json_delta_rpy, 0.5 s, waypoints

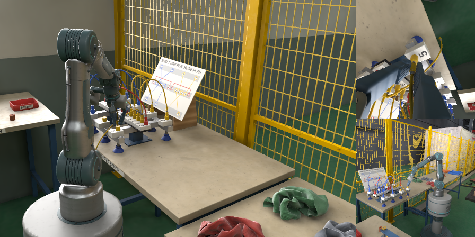R 285 390 1004, 19 30 -93, -80 60 3, 12. Base. Camera -186 -1117 1599, 44 83 -34, 89 -45 4

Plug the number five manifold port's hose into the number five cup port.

{"arm": {"position": {"x": -0.1, "y": 0.0, "z": -10.7}, "rotation": {"roll": -0.1, "pitch": 0.2, "yaw": 0.0}, "grip": 0.00}, "base": {"forward": 0.1, "left": 0.0, "turn_left": 0.0}}
